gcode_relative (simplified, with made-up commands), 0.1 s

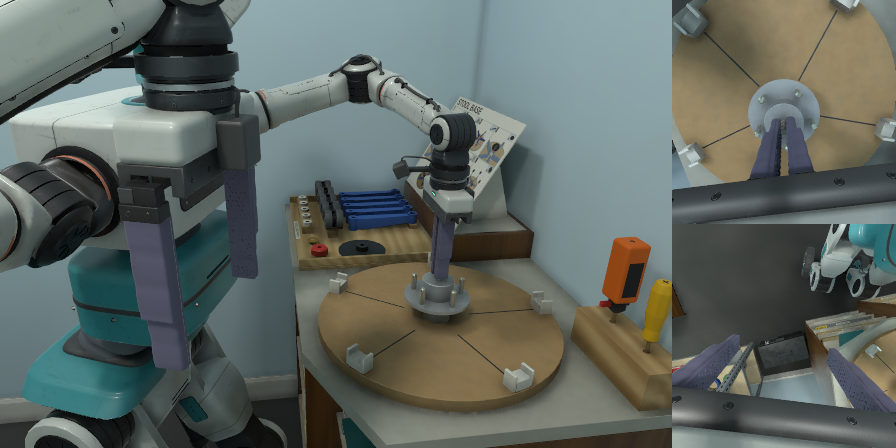R 300 -331 1122, 0 0 -100, 0 100 0, 128. L 491 189 906, 0 0 -100, -35 94 0, 9. Base. Camera 481 -667 1350, -20 90 -39, 98 22 0

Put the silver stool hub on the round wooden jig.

T2 G91 G1 X0.0 Y-0.5 Z-0.6 A0.0 B0.0 C0.0 S0.5
